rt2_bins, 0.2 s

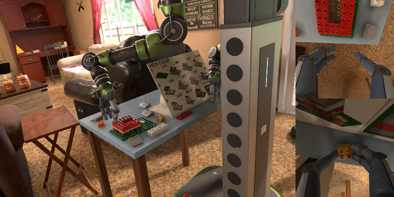R 148 -151 24, 0 0 -100, 30 -95 0, 26, tips 0 -22 145, 12 22 147, -12 22 147. L 244 448 111, 0 0 -100, -100 5 0, 43, tips 0 30 146, 12 -29 146, -12 -29 147. Base. Camera -511 834 462, 74 -58 -33, -65 -75 -13

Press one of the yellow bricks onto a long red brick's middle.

0 128 128 128 128 128 128 234 128 137 122 128 120 124 128 120 124 128 128 128 128 128 128 169 128 128 128 128 128 128 128 128 128 128 128 128
